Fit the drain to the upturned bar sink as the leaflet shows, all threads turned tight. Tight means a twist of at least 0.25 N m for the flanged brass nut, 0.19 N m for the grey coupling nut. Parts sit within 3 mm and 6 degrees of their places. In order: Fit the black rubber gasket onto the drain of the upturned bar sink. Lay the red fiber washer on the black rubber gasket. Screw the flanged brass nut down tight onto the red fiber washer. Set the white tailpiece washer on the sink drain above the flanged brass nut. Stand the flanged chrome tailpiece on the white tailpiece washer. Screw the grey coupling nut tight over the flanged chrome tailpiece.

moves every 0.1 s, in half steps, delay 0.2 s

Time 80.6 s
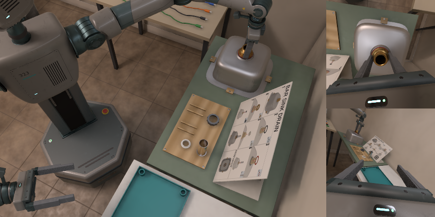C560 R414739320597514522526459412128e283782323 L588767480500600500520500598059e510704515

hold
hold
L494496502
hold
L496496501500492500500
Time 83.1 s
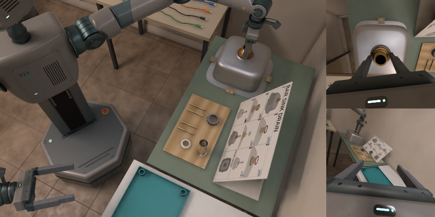C560 R414739320597514522526459412128e283782323 L588767480500600500490500400070e509702515

L496496501498344501500e500488494
L496498501500346500500
L496498501500346500500
L496496501500346500500e502492496
L496496501500344500500
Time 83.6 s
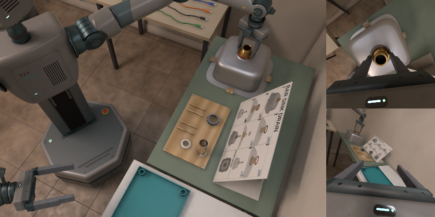C560 R414739320597514522526459412128e283782323 L588767480500600500580500440070e509699514

L496496501500354500500
L496498501500368500500
L496498501500400500500
L496498501500438500500
hold
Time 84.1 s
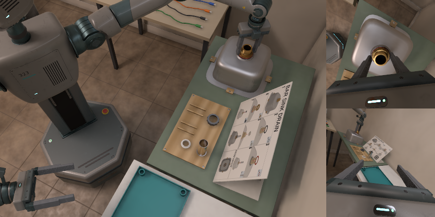C560 R414739320597514522526459412128e283781323 L588767480500600500596500528070e509697514

hold
L497496503500496500477
hold
hold
hold
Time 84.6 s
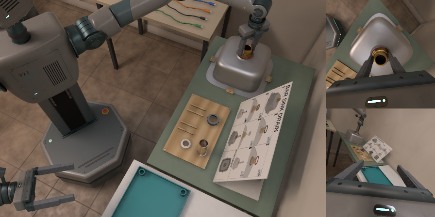C560 R414739320597514522526459412128e283781323 L588767480500600500591500541057e509697513

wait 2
L496496501500528500500
L496496501500558500500
L496496501500596500500
L496496501500620500500
L496496501500636500500e501516502
L496496501500642500500
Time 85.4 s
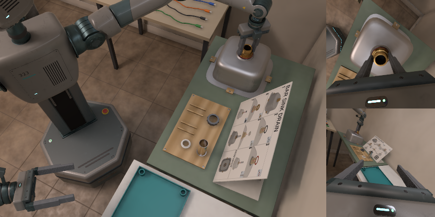C560 R414739320597514522526459412128e283781323 L588767480500600500599500511057e509697514

L496496501500644500500
L496496501500646500500
L496496501500646500500
L496496501500646500500
L496496501500646500500
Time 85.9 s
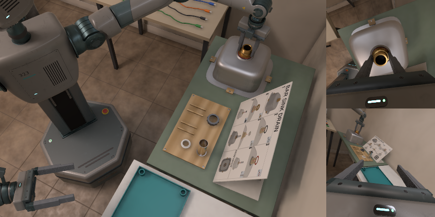C560 R414739320597514522526459412128e283782323 L588767480500600500568500426057e509700514

L496496501500646500500
L496496501502646499500e503514500
L496496501502644499500
L496496501502634499500
L496496501500618497500
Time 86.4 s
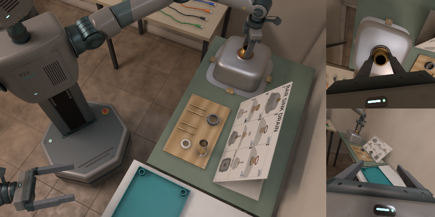C560 R414739320597514522526459412128e283782323 L588768480500600500478500402057e510702514

L496496501499598498500
L496496501500580500500
L496496501500562500500
L496496501500546500500
L496496501500530500500
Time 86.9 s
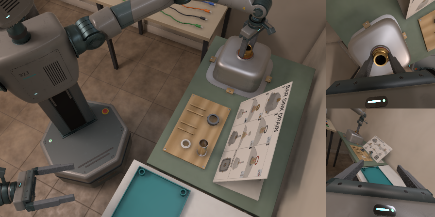C560 R414739320597514522526459412128e283782323 L588768480500600500420500441057e510703514

hold
L496496501500498500500
hold
hold
hold
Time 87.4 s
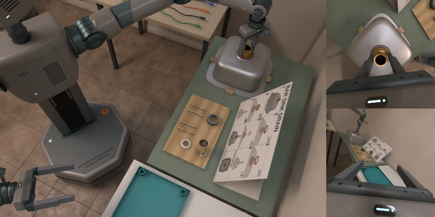C560 R414739320597514522526459412128e283782323 L588768480500600500412500453057e510702514

hold
L496496501500496500520
hold
hold
hold
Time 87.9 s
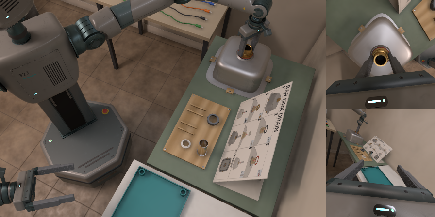C560 R414739320597514522526459412128e283782323 L588768480500600500413500451074e510702514

hold
hold
L496486501
L496470501
L493444498499500498500
L486426491499498498464
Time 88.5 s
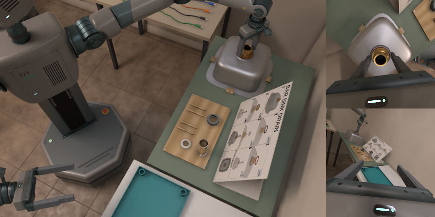C560 R414739320597514522526459412128e283782323 L588766480499600500413499450077e510701514

L472426468496498495500
L455440446495496494500
L428448412489494494500e491538532
L402446379485494492500e498584525
L381446349479494492500e508618503
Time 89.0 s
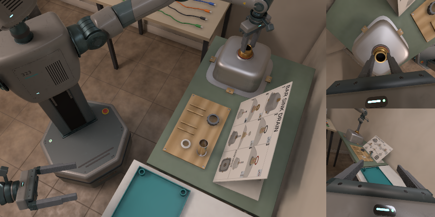C560 R417739322596515522527459413128e284782323 L588761480503600501415503447050e508701518

R478502487 L483478499502502499500e503490492 B500500499
R478504484 L502476520e501452489
Le498424491
hold
hold
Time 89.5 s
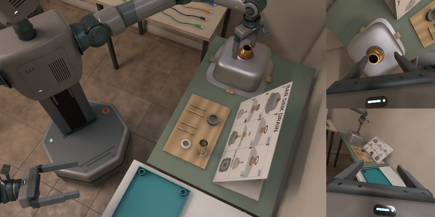C560 R415739321596514522526460412128e283781324 L585761477505600502418505443081e508705519

L485478495
L473480487
L474480486
L475482487
L478482490
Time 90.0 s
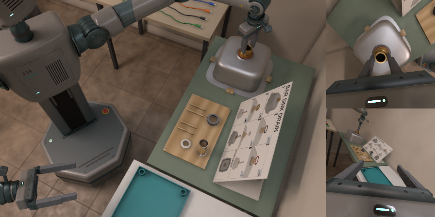C560 R415739321596514522526459412128e283781324 L588761480507600504417507445047e508703518

L478482490495502504505
L481484493
hold
L483486493
L490494501500500500504
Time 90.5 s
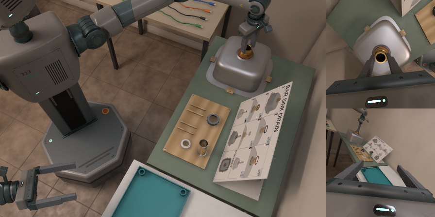C560 R415739321596514522526459412128e284781323 L588761480506600503416507446047e508703518

hold
hold
hold
L494496502
hold
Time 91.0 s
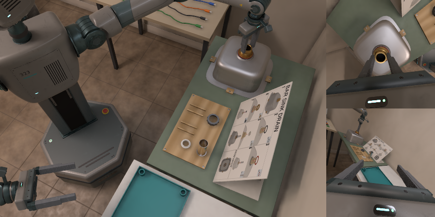C560 R415739321596514522526459412128e284781323 L588761480506600503416507446047e508702518

hold
hold
hold
L494498502
hold
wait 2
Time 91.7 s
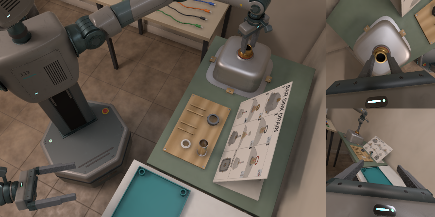C560 R415739321596514522526459412128e284781323 L588761480506600503416507446047e509702518

L495498504500500500530
hold
hold
hold
hold
L496496501
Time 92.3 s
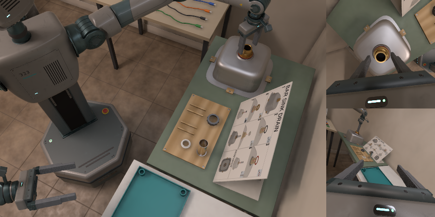C560 R415739321596514522526459412128e285781323 L588761480506600503416506446077e509702518

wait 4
L494498500498500501500
L496498498497500503500
hold
hold
hold
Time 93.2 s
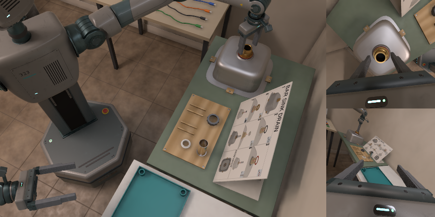C560 R415739321596514522526459412128e285781323 L588761480505600502416505445077e509701517

hold
L489478499
L483460496
L477440486499500498500
L469430471497498497500
L454442445493496495500
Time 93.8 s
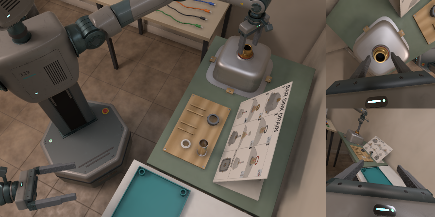C560 R415739321596514522526459412128e285781323 L587758479505600501416505446077e508700517

L434460419490496495500
L420480397489494494500e492520521
L413492385488494492500e495516515
L407502379486492491500e496512511
L405510376485492492500e498514507
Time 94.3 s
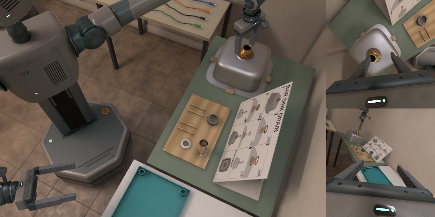C560 R415739321596514522526459412128e285781323 L578750466508600497418505443077e507701521

L405518376485492492500e498496501
L406528378483494493465e502496496
L407536379483494493500e505496490
L407544379482494492500
L409548381482492492500
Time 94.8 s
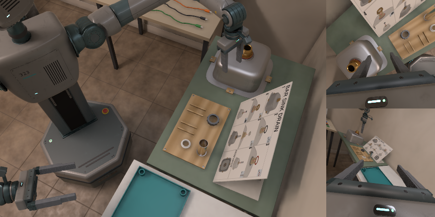C560 R415739321596514522526459412128e285781323 L561753443515598489421506439043e506701521

L410552382485492492500
L410552382485494492500
L411552381485494492500
L410554379483494493500
L410554379483494493500
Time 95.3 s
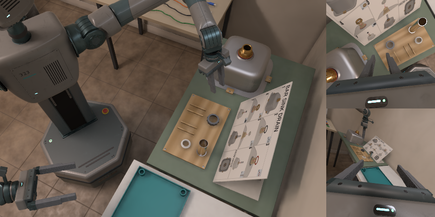C560 R415739321596514522526459412128e285781323 L545762420522596482425505434042e508692514

L410554379483494493500
L409554381483494493500
L407556379483494493500
L407556379483496493500
L410556385483496493500
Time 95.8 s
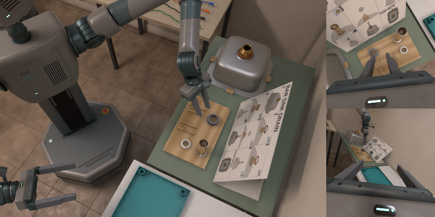C560 R415739321596514522526459412128e285781323 L529772398529592475429503430042e512677491

L416554392483496493500
L435554416
L454552442492498497500
L474542467
L487528485
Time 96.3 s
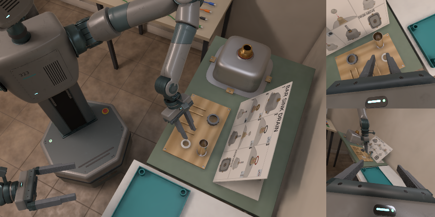C560 R415739321596514522526459412128e285781323 L514783378535588468431501427042e514677465

hold
hold
hold
L498500501
hold
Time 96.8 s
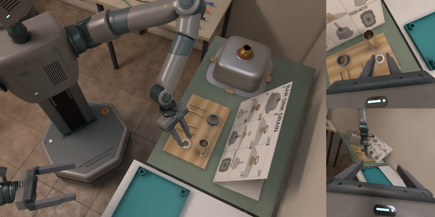C560 R415739321596514522526459412128e285781323 L512787375536587467432500427042e515679462

hold
hold
hold
L500500503
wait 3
L504504502
L508512503
L512526505
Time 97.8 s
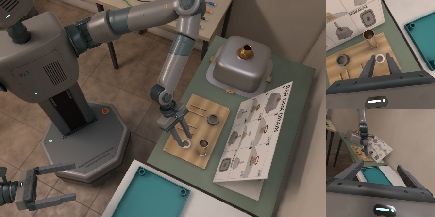C560 R415739321596514522526459412128e285781323 L512788375535587467432500427042e515679462

L512536505
L510538505
L505536503
L501526502
L498516501
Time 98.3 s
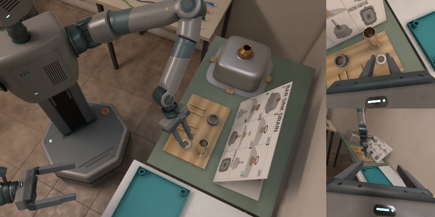C560 R415739321596514522526459412128e285781323 L515793376535587467432500427042e516684461

hold
L498502501
L498500501
L498500501498500501487
L498498501
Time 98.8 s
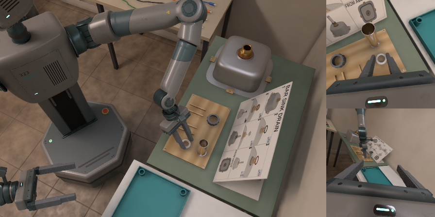C560 R415739321596514522526459412128e285781323 L515796376536587467432500427042e517685460

hold
hold
L498498501500500500495
hold
hold
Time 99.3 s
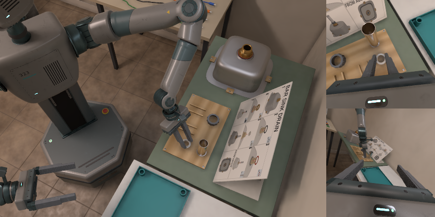C560 R415739321596514522526459412128e285781323 L515796376535587466432499427032e517685461

hold
L498486501
L500470503
L506444513499498498500
L519424528499494498500
L539418556502486499500
L558420582502480499500
L574428603502476499500
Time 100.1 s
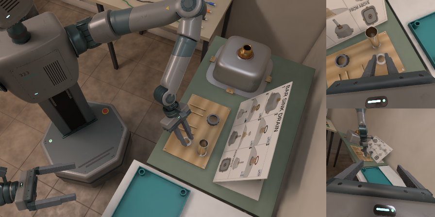C560 R415739321596514523526459412128e285781323 L516789378536587466433499426032e516681469

L580434613500474500500
L584438617500472500500
L583440619500472500500
L583440616502472499500e479562628
L580440616503472500500e478578618
